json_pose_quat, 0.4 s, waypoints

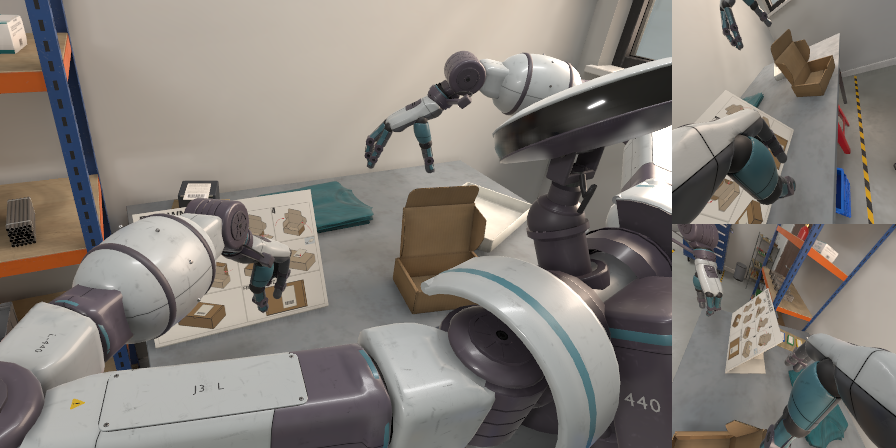R 637 -222 349, -1 0 -100, 71 70 -1, 119, tips 22 -14 152, 30 129 154, 6 130 154. L 556 197 175, -1 0 -100, -42 91 1, 13, tips 22 -34 153, 23 -82 155, 9 -54 93. Base. Camera -106 582 800, 67 -55 -51, -61 -79 6
{"right": {"position": [0.637, -0.222, 0.349], "rotation": [0.004, -0.386, -0.922, 0.002], "gripper": 0.119, "thumb": [0.022, -0.014, 0.152], "index": [0.030, 0.129, 0.154], "middle": [0.006, 0.130, 0.154]}, "left": {"position": [0.556, 0.197, 0.175], "rotation": [0.006, 0.213, -0.977, -0.003], "gripper": 0.013, "thumb": [0.022, -0.034, 0.153], "index": [0.023, -0.082, 0.155], "middle": [0.009, -0.054, 0.093]}, "base": [0.000, 0.000, 0.000]}

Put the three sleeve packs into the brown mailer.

{"right": {"position": [0.638, -0.221, 0.349], "rotation": [0.004, -0.386, -0.922, 0.003], "thumb": [0.022, -0.013, 0.152], "index": [0.030, 0.130, 0.154]}, "left": {"position": [0.557, 0.198, 0.175], "rotation": [0.007, 0.213, -0.977, -0.003], "thumb": [0.022, -0.035, 0.153]}, "base": [0.106, 0.006, 0.216]}
